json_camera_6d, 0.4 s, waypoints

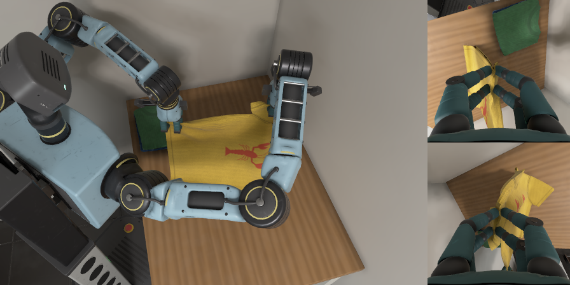R 176 -95 920, 1 32 95, -5 95 -32, 0, tips 18 -6 131, 19 10 131, -19 0 129, -19 -16 129. L -120 -67 984, 1 32 95, 5 -95 32, 0, tips 19 -2 129, 19 -17 129, -19 -20 129, -19 -4 128. Base. Camera 1033, 1 -57 -82
{"right": {"position": [0.176, -0.095, 0.920], "rotation": [0.999, 0.042, -0.024, -0.048, 0.946, -0.321], "gripper": 0.000, "thumb": [0.018, -0.006, 0.131], "index": [0.019, 0.010, 0.131], "middle": [-0.019, 0.000, 0.129], "ring": [-0.019, -0.016, 0.129]}, "left": {"position": [-0.120, -0.067, 0.984], "rotation": [-0.999, -0.044, 0.022, 0.049, -0.946, 0.320], "gripper": 0.000, "thumb": [0.019, -0.002, 0.129], "index": [0.019, -0.017, 0.129], "middle": [-0.019, -0.020, 0.129], "ring": [-0.019, -0.004, 0.128]}, "base": [0.000, 0.000, 0.000]}

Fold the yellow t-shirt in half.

{"right": {"position": [0.185, -0.108, 0.881], "rotation": [0.992, 0.101, -0.076, -0.117, 0.962, -0.247], "gripper": 0.001, "thumb": [0.018, 0.032, 0.100], "index": [0.019, -0.039, 0.082], "middle": [-0.019, -0.041, 0.083], "ring": [-0.019, 0.031, 0.090]}, "left": {"position": [-0.111, -0.097, 0.958], "rotation": [-0.992, -0.104, 0.071, 0.119, -0.962, 0.247], "gripper": 0.000, "thumb": [0.019, -0.031, 0.102], "index": [0.019, 0.030, 0.091], "middle": [-0.019, 0.028, 0.093], "ring": [-0.019, -0.042, 0.084]}, "base": [0.000, 0.000, 0.001]}
